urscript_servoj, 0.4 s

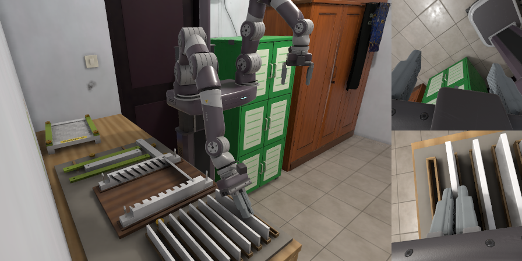R joints 21 34 72 49 -46 -18 -152, 560 -322 63, 64 0 -77, 0 -100 0, 7. L joints 5 4 -7 133 0 49 -50, 328 210 354, 0 0 -100, -71 -70 0, 94. Torso joints 848. Base. Camera 948 -782 592, -75 53 -39, 58 81 -2
servoj([0.3578, 0.5997, 1.2501, 0.8529, -0.8030, -0.3200, -2.6452]) # right
rq_move(236) # right
servoj([0.0831, 0.0750, -0.1150, 2.3297, 0.0039, 0.8522, -0.8760]) # left
rq_move(0) # left
set_torso([0.848])
set_base([0.000, 0.000, 0.0000])

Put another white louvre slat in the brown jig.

servoj([0.4053, 0.4194, 1.1849, 1.1015, -0.9500, -0.3532, -2.5181]) # right
rq_move(255) # right
servoj([0.0816, 0.0738, -0.1152, 2.3306, 0.0036, 0.8523, -0.8742]) # left
set_base([0.000, 0.000, -0.0001])
